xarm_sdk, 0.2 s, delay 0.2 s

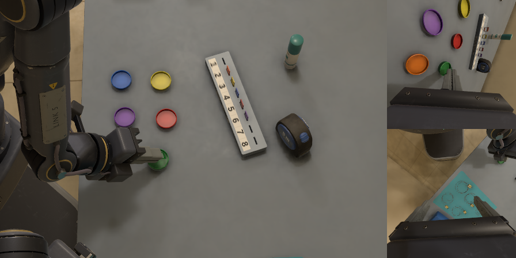R 442 59 1036, 0 0 -100, 0 100 0, 110. L 340 339 800, 37 61 -71, 37 60 71, 1. Camera 634 100 1871, -24 28 -93, 77 64 0
right.set_servo_cartesian([441.6, 59.4, 1035.8, -179.9, -0.1, -180.0])
right.set_gripper_position(850)
left.set_servo_cartesian([340.0, 339.5, 799.7, 134.9, -0.3, 148.6])
left.set_gripper_position(7)

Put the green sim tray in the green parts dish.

right.set_servo_cartesian([441.3, 59.4, 1036.0, -180.0, -0.1, -180.0])
left.set_servo_cartesian([339.5, 339.4, 787.4, 134.9, -0.3, 148.6])
left.set_gripper_position(0)
